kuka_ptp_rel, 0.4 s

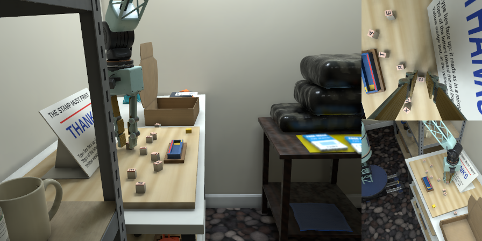R joints 48 61 72 0 47 -120, 681 -714 55, 0 0 -100, 95 -31 0, 30. Torso joints 198. Base. Camera 400 250 400, 10 -96 -28, -100 -9 -5

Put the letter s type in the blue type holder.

PTP_REL {A1 0.00, A2 0.10, A3 -0.09, A4 -0.02, A5 0.08, A6 0.01}
GRIP(0.0)
